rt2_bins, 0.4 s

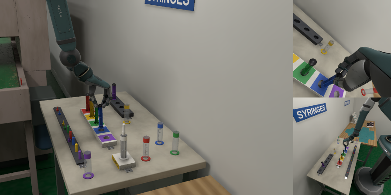R 502 -152 138, 0 0 -100, 93 -36 0, 11, tips 15 31 124, 23 56 126, 5 58 125. Base. Camera -145 -1120 597, 64 69 -34, 74 -67 3

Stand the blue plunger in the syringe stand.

0 130 128 126 135 127 117 255 128 128 128 128 128 128 128 128 128 128 128 128
